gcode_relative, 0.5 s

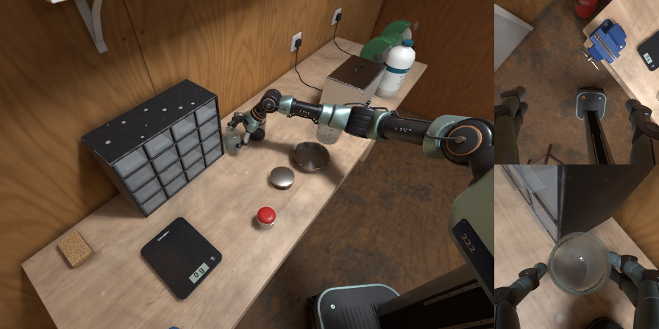R 590 -664 68, 61 -7 -79, 19 -96 22, 78, tips 0 -48 145, 12 46 146, -12 47 147. L 659 236 433, -1 0 -100, 0 -100 0, 126, tips 0 75 145, 12 -74 147, -12 -74 147. Camera 589 82 793, -5 -63 -77, -100 8 -1

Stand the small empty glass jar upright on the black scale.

T1 G91 G1 X2.5 Y0.5 Z-3.7 A0.0 B0.0 C0.0 S56.4
T1 M100 (thumb) 0.0 12.7 0.0
T1 M100 (index) 0.0 -7.6 0.0
T1 M100 (middle) 0.0 -12.4 -1.0
T2 G91 G1 X-0.1 Y0.1 Z0.0
